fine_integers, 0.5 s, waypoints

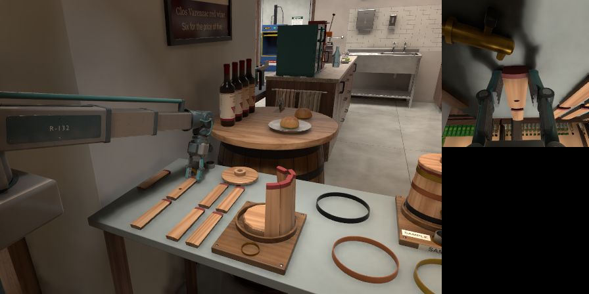R 691 -137 23, -42 0 -91, 0 -100 0, 36. Base. Camera -225 -718 557, 84 42 -36, 44 -90 -2
69115,-13741,2259,-30670,-15,6796,3604,0,0,0

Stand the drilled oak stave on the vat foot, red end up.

64063,-13688,12205,-30670,-20,6797,3442,-1,-9,0
